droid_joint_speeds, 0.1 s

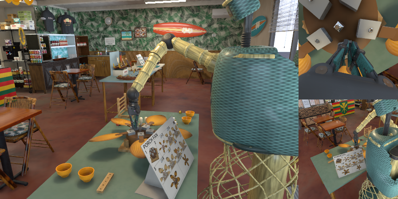R joints 118 27 32 107 -72 -43 -58, 708 -175 894, 0 0 -100, 90 44 0, 9. Torso joints 723. Base. Camera 266 1191 1491, 22 -94 -27, -97 -23 -2

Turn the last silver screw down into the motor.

[0.17, -0.31, -0.35, -0.02, 0.29, 0.36, 1.94, 1.00, 0.000, 0.000, 0.000, 0.00]
